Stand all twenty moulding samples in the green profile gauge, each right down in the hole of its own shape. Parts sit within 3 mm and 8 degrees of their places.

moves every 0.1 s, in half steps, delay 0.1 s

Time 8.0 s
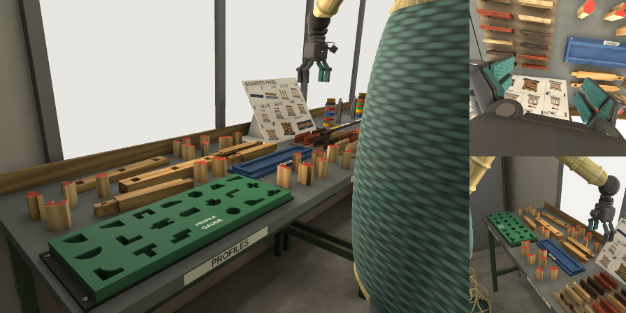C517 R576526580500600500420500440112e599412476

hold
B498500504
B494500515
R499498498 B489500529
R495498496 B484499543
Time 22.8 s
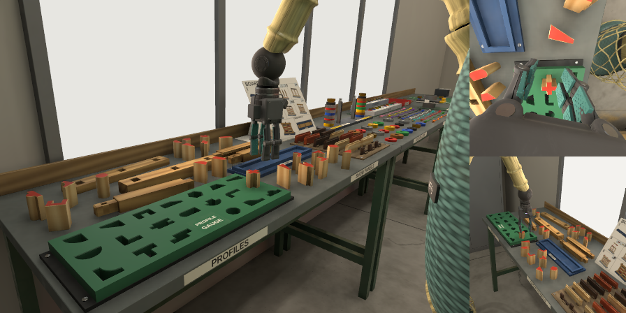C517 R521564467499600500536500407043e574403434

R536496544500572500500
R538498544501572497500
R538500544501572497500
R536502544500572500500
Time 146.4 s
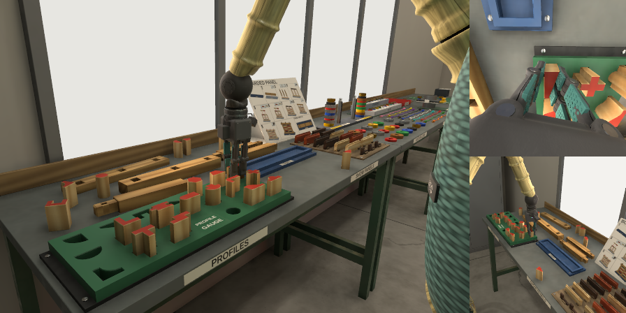C517 R499579468500600501552501415021e552417437

R497504499501496497500
R496504497
R497502499498500501500
R497502499498502501500
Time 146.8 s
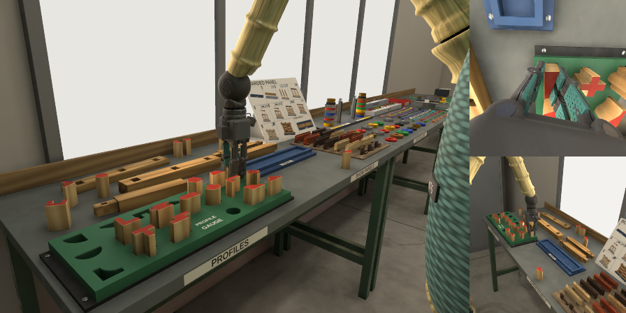C517 R499579468502600501554500416021e551417437

R498504501
R499504498
R501504497
hold
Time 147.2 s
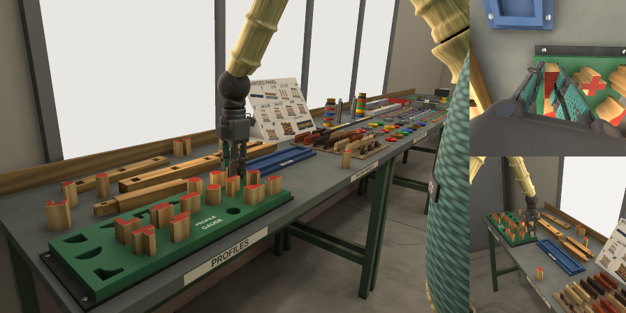C517 R498579468502600501553500415021e550417436

R503502496
R502502495
R501504493
hold
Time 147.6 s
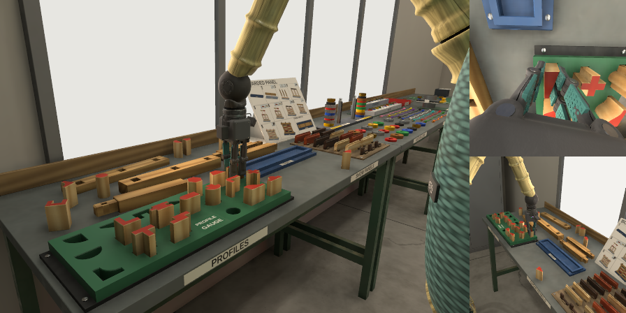C517 R499579468501600501553501415021e550417436

R500504491
R499500498500500500500
hold
hold
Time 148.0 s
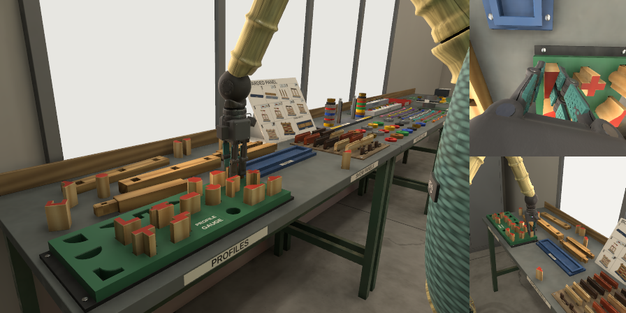C517 R499579468501600502553501415021e550417435

hold
hold
R499486498
R499468498
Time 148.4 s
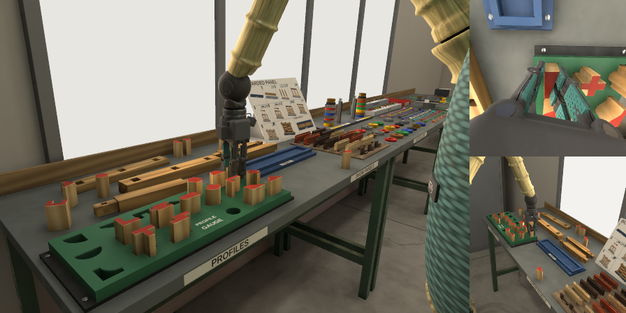C517 R499579468501600502553501415021e551416435

R498446496
R493432495
R480440488496502502500
R469458482496502502500
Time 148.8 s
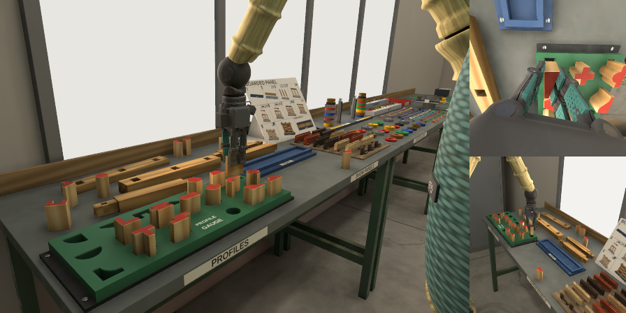C517 R497566467501600502553501415021e559410431

R467480483
R476494488498502501500
R490500494
R497500499
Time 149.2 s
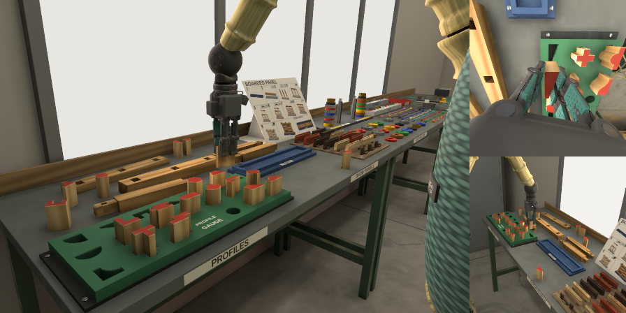C517 R491563464500600500551500414021e558410430

hold
hold
hold
hold
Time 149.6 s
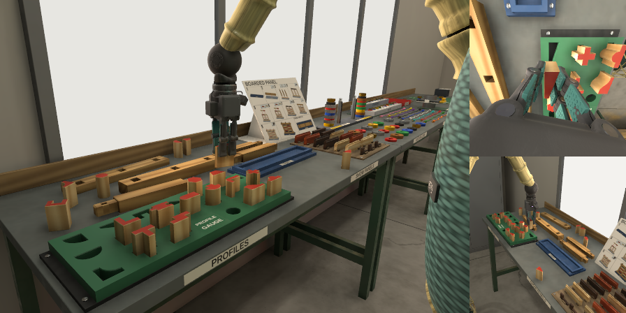C517 R491563464500600500551500414021e558410430

R516506510500498500500
R531514518502498499500
R535536520502498499500
R529554517
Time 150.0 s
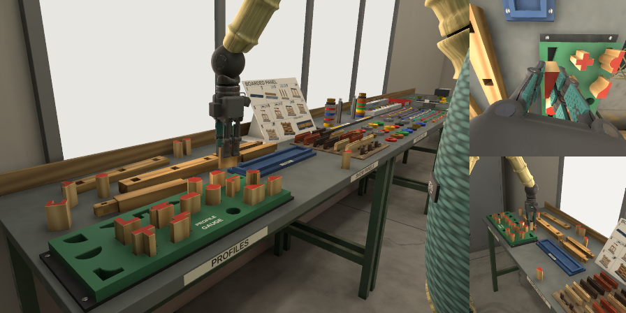C517 R496565467500600500552500415021e558411433

R513552509502498499500
R505536502
R502516499
hold
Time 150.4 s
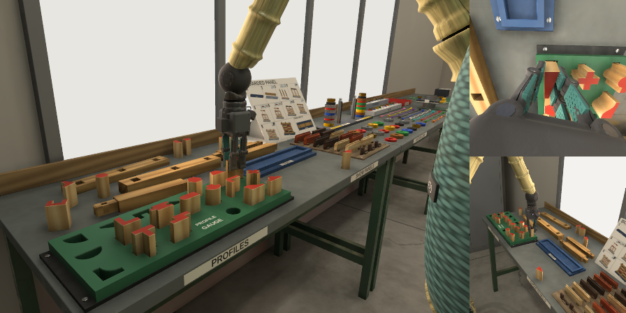C517 R499575468501600501553500415021e554415437

R500500500
hold
hold
R500504500
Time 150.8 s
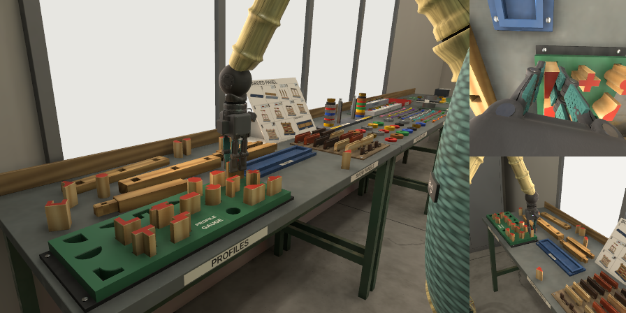C517 R499575468501600501553501415021e554415437

R500508500
R500510500
R499510498
R499508498
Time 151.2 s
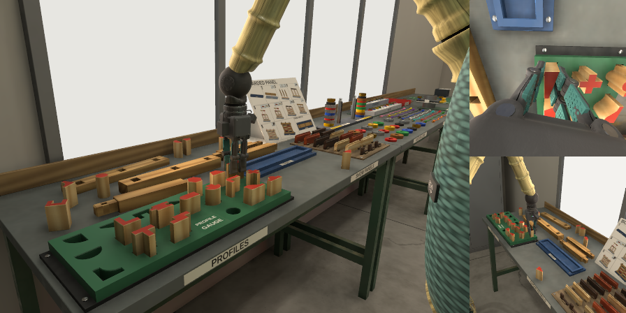C517 R499577468501600501553501415021e553416438

R500510500e489506497
R502510499
R500510500
R500500500
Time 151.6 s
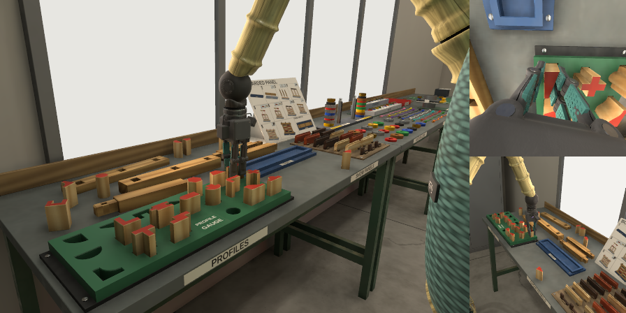C517 R499579468501600501553500415021e551417437

hold
hold
hold
hold
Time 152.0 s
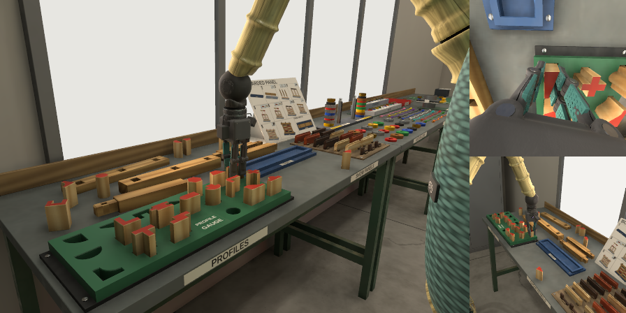C517 R499579468501600501553501415021e551417437

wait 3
R500502500
hold
hold
R500504500
R500504500500500500500
R502502499
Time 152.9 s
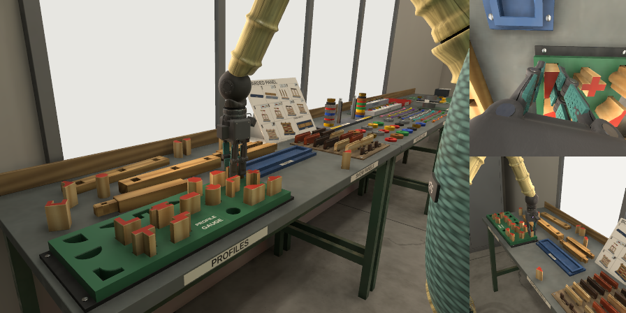C517 R499579468501600501553500415021e551417437

hold
R502504499
R499504498
hold
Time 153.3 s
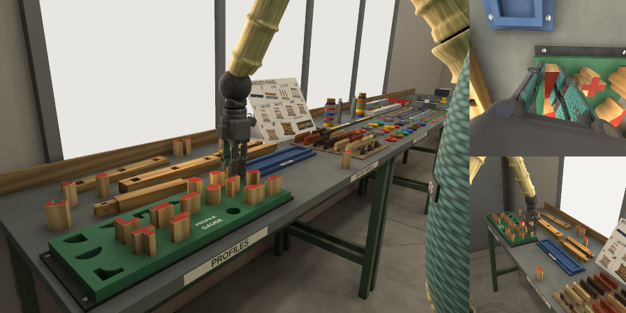C517 R499579468501600501553501415021e551417437

R497502499
R498502501
R499502503
hold
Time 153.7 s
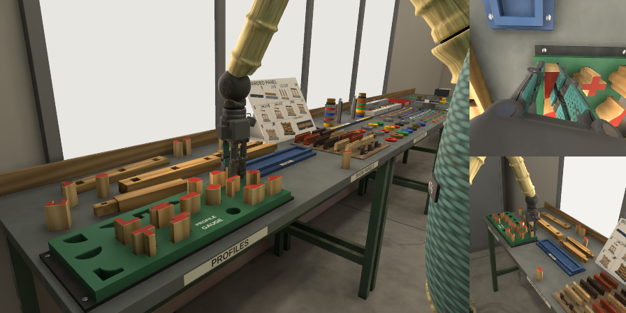C517 R498579468501600501553500415021e551417437

R502504504
hold
R502504504
R504502503
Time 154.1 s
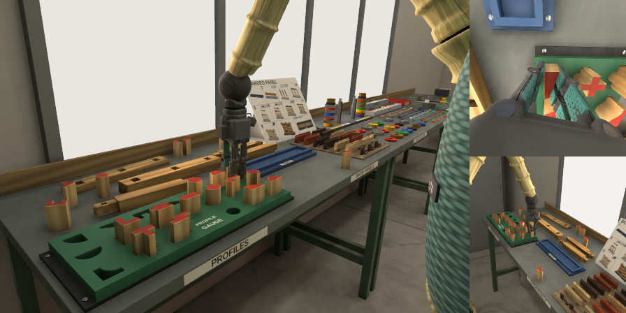C517 R499579469501600501553500415021e551417438

R504502500
R504504500
R504504498
R505504497
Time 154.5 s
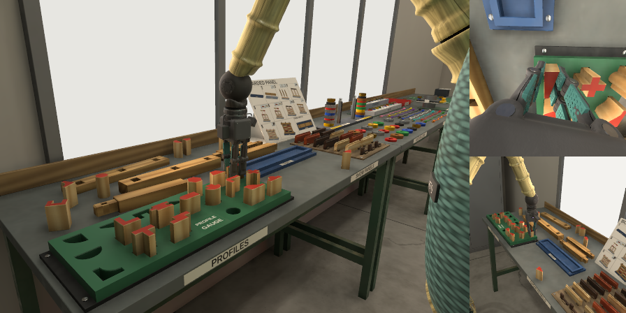C517 R499579468500600501553501415021e551417438

R503504496
R501504497
R498504496
R498502496
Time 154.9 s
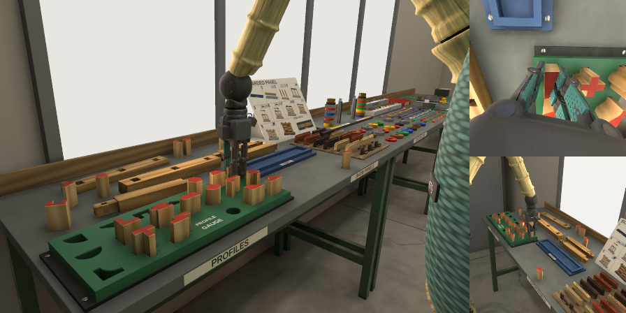C517 R499579468501600501553501415021e551417437

R496502497
R495504498
hold
R494502501
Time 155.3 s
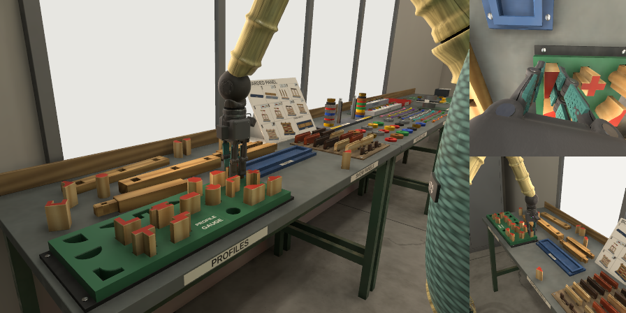C517 R499579468501600501553500415021e551417437

hold
R495502503
hold
R496504502
